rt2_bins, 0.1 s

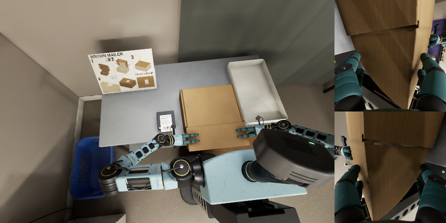R 256 -181 95, 8 83 -55, 11 -56 -82, 112, tips 18 -65 132, 19 65 132, -19 65 131, -19 -66 131. L 255 142 94, 8 -83 -55, -12 -55 82, 112, tips 19 65 131, 19 -65 132, -19 -65 132, -19 67 131. Base. Camera 72 272 1060, 37 -1 -93, -10 -99 -3

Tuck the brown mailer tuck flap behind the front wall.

0 128 128 129 128 128 128 2 128 128 128 128 128 128 128 128 128 128 128 128 128 127 130 128 128 128 0 128 128 128 128 128 128 128 128 128 128 128 128 128 128 128
